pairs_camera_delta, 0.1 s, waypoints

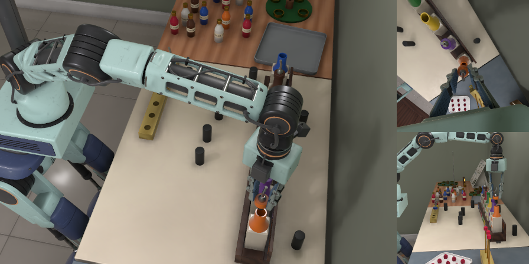R 139 139 1019, 0 62 78, 83 44 -35, 30. Base. Camera 1903, 0 -63 -77

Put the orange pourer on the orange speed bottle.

position x=+1 y=+3 z=+1 rotation rx=-0.9 ry=+0.1 rz=-0.1 grip=-30 | base forward=+0 left=+0 turn_left=+0.0
